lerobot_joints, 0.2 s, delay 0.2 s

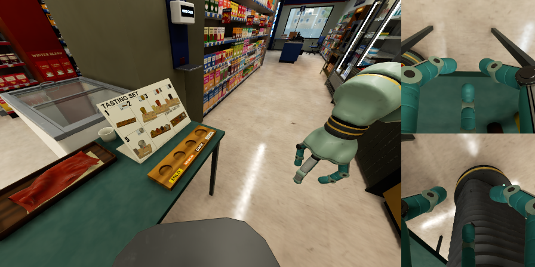R joints 115 73 -87 133 -114 130 21, 311 -328 199, 0 0 -100, -100 9 0, 60, tips 0 -38 147, 33 19 147, -33 19 146. L joints 86 120 -76 41 -138 120 -33, -88 831 117, 0 2 -100, 6 100 2, 32, tips 0 24 147, 21 -12 146, -21 -12 146. Torso joints 255. Base. Head -5 38. Camera 107 -7 523, 78 -7 -62, -9 -100 0
{"right_j1.pos": 114.5, "right_j2.pos": 72.6, "right_j3.pos": -87.3, "right_j4.pos": 132.9, "right_j5.pos": -113.6, "right_j6.pos": 130.2, "right_j7.pos": 21.2, "right_grip.pos": 42, "right_thumb_x.pos": 0.0, "right_thumb_y.pos": -37.8, "right_thumb_z.pos": 146.7, "right_index_x.pos": 33.1, "right_index_y.pos": 18.7, "right_index_z.pos": 146.7, "right_middle_x.pos": -32.7, "right_middle_y.pos": 19.4, "right_middle_z.pos": 146.3, "left_j1.pos": 86.2, "left_j2.pos": 119.5, "left_j3.pos": -76.0, "left_j4.pos": 41.2, "left_j5.pos": -138.1, "left_j6.pos": 120.0, "left_j7.pos": -33.1, "left_grip.pos": 23, "left_thumb_x.pos": 0.0, "left_thumb_y.pos": 23.9, "left_thumb_z.pos": 146.6, "left_index_x.pos": 21.3, "left_index_y.pos": -12.2, "left_index_z.pos": 146.2, "left_middle_x.pos": -20.7, "left_middle_y.pos": -12.2, "left_middle_z.pos": 146.4, "t1.pos": 254.6, "forward.pos": 0.0, "left.pos": 0.0, "turn_left.pos": 0.0, "pan.pos": -5.1, "tilt.pos": 37.9}

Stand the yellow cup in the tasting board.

{"right_j1.pos": 114.5, "right_j2.pos": 72.7, "right_j3.pos": -87.3, "right_j4.pos": 133.0, "right_j5.pos": -113.7, "right_j6.pos": 130.2, "right_j7.pos": 21.1, "right_grip.pos": 42, "right_thumb_x.pos": 0.0, "right_thumb_y.pos": -37.1, "right_thumb_z.pos": 146.6, "right_index_x.pos": 33.1, "right_index_y.pos": 18.8, "right_index_z.pos": 146.7, "right_middle_x.pos": -33.1, "right_middle_y.pos": 19.5, "right_middle_z.pos": 146.4, "left_j1.pos": 86.2, "left_j2.pos": 119.7, "left_j3.pos": -75.9, "left_j4.pos": 41.6, "left_j5.pos": -138.1, "left_j6.pos": 120.0, "left_j7.pos": -33.0, "left_grip.pos": 23, "left_thumb_x.pos": 0.0, "left_thumb_y.pos": 24.4, "left_thumb_z.pos": 146.7, "left_index_x.pos": 21.3, "left_index_y.pos": -12.4, "left_index_z.pos": 146.2, "left_middle_x.pos": -20.9, "left_middle_y.pos": -12.2, "left_middle_z.pos": 146.3, "t1.pos": 254.6, "forward.pos": 5.4, "left.pos": 20.7, "turn_left.pos": -12.5, "pan.pos": -5.1, "tilt.pos": 37.9}
